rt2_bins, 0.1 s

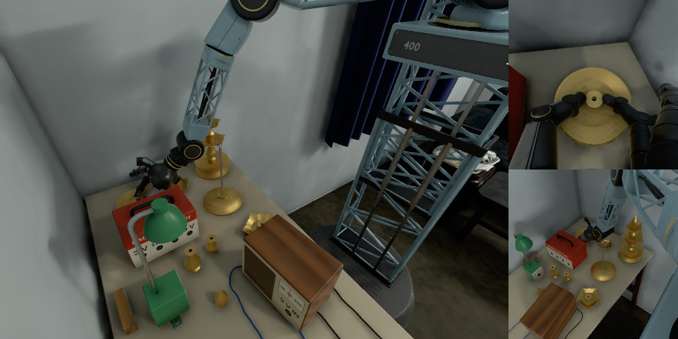R 768 -532 786, 68 -24 -69, -32 -95 2, 26, tips 0 -24 175, 30 115 165, 0 26 178, -30 118 163. Camera 862 206 1415, -51 -61 -61, -78 62 4

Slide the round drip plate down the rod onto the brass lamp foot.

0 127 129 140 128 127 128 236 128 128 128 128 126 129 128 128 128 128 126 129
